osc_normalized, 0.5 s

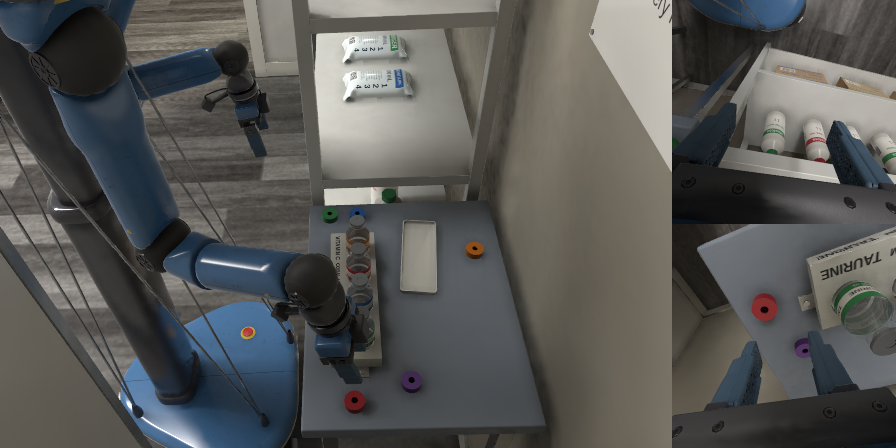R 406 -401 107, 25 -4 -97, 18 98 1, 49. L 222 229 93, 15 0 -99, 0 100 0, 94. Base. Camera 390 -888 962, 0 68 -73, 100 -5 -4

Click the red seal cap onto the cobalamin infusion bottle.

[-0.018, -0.123, -0.347, 0.001, -0.009, -0.054, -0.05, 0.000, 0.000, 0.000, 0.000, 0.000, 0.000, -1.00, 0.000, 0.000, 0.000]
